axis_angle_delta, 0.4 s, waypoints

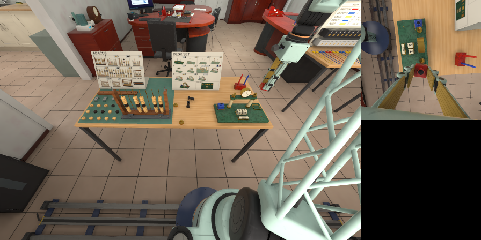R 704 -321 998, 0 2 -100, 98 -20 -1, 43. Base. Camera 55 211 1447, 62 1 -79, 1 -100 0

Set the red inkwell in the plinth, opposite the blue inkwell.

position: 0.4 -4.3 -8.4; rotation: -0.18 -0.03 0.98 7.5; gripper: 3.3
base: 0.0 0.0 0.0
